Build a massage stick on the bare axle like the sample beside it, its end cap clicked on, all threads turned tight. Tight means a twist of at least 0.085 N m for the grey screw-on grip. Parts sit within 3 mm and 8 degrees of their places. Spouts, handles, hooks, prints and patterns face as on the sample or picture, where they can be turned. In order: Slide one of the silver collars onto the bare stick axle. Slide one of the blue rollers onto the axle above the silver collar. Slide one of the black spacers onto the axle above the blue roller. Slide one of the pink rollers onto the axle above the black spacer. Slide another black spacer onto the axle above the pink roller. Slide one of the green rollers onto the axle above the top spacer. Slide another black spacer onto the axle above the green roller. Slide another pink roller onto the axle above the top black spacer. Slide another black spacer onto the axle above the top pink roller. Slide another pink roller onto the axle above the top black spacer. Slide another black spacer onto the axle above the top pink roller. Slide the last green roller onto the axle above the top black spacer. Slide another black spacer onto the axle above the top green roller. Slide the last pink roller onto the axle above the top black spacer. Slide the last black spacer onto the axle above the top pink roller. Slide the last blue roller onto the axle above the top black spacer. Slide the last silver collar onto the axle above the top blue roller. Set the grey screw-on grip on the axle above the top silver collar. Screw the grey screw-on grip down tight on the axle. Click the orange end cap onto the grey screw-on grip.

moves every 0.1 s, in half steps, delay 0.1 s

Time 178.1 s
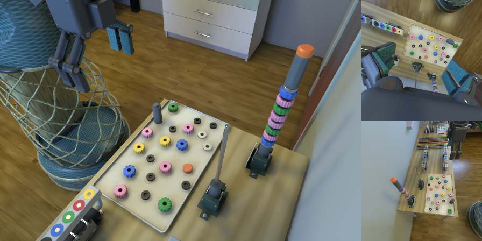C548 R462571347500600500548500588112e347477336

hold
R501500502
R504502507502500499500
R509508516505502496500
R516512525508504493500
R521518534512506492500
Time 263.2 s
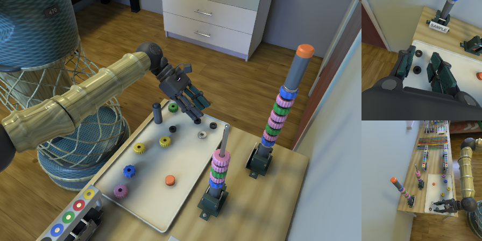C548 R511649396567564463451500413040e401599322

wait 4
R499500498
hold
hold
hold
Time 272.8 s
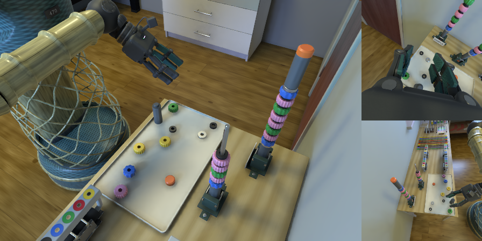C548 R490619405575565484480500402051e388581311

R500598527
R499600517502502499500
R499592511
R500570506500502500500
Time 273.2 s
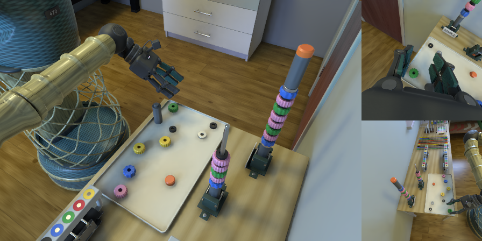C548 R490641410575565483478500402051e390595314

R501546502
R500522500
hold
hold
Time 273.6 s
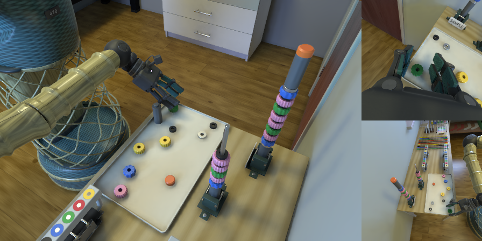C548 R490650410574564483477500403051e391598315

hold
R501514502
R501526502
R501528502e495524506
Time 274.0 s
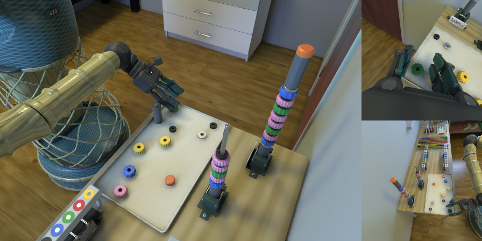C548 R490652411574565483477500403051e391600316

R500522500e495520504
R500512500
R500504500
hold
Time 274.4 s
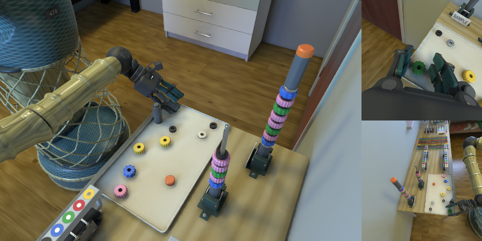C548 R490656411574565483477500403051e390603316

R498500501500500500478
hold
hold
hold
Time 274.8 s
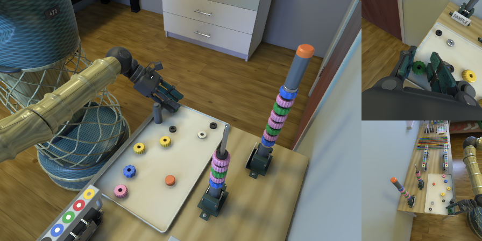C548 R490656411574565483477500403036e390603316

hold
hold
R501484502500500500490
R500460500
R501430498
